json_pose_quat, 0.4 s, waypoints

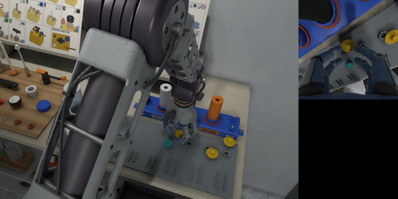R 825 -99 46, 0 0 -100, -51 -86 0, 30, tips 18 -22 147, 18 23 146, -18 23 146, -18 -23 146. Camera 287 -162 748, 66 21 -72, 32 -95 2
{"arm": {"position": [0.825, -0.099, 0.046], "rotation": [0.000, 0.965, -0.262, 0.000], "gripper": 0.030, "thumb": [0.018, -0.022, 0.147], "index": [0.018, 0.023, 0.146], "middle": [-0.018, 0.023, 0.146], "ring": [-0.018, -0.023, 0.146]}}

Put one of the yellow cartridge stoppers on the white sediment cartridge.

{"arm": {"position": [0.825, -0.099, 0.034], "gripper": 0.025, "thumb": [0.018, -0.020, 0.147], "index": [0.018, 0.021, 0.147], "middle": [-0.018, 0.020, 0.146], "ring": [-0.018, -0.021, 0.147]}}
